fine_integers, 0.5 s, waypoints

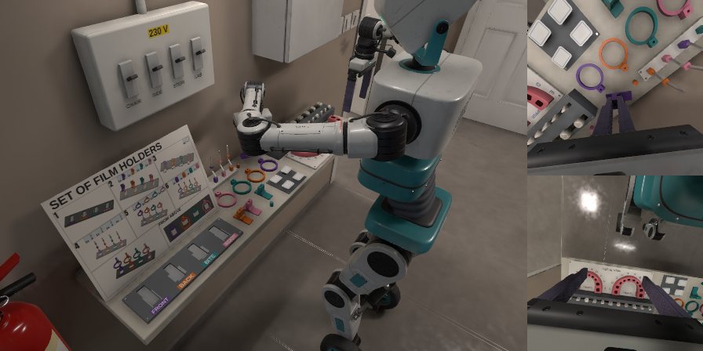R 290 -201 223, 0 0 -100, 0 100 0, 128. L 553 91 56, 12 -7 -99, 56 83 1, 12. Base. Camera -111 930 795, 45 -63 -63, -81 -59 2
28975,-20080,22269,-7,31415,17,12800,55338,9066,5611,8846,28691,-531,1151,0,0,0

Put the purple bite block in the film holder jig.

28936,-20044,22286,-7,31417,8,12800,51724,17606,9388,3529,29840,-238,23,-22,1,0
